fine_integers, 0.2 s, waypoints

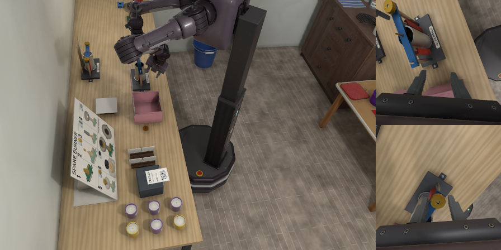R 511 32 951, 0 0 -100, -21 -98 0, 40. L 331 149 963, 36 -11 -93, -92 -20 -33, 50. Base. Camera -377 1257 2105, 24 -59 -77, -88 -47 9
51115,3167,95094,31226,-3292,-46,3973,33123,14944,96295,-22590,18885,-5255,4964,0,0,0

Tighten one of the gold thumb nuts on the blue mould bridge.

51066,3181,95191,31234,-3325,-42,3972,33162,15081,96335,-22590,18882,-5256,4964,-2,-2,1
